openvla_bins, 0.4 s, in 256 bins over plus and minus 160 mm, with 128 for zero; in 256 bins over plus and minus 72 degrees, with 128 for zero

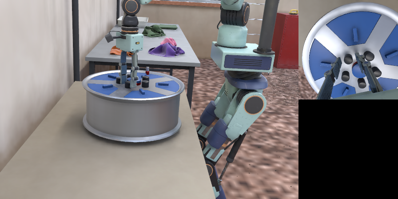R -81 -75 1294, -5 94 33, -65 -28 70, 50. Base. Camera 567, 5 -94 -33

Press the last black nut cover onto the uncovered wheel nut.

139 94 123 128 128 128 92 128 128 128
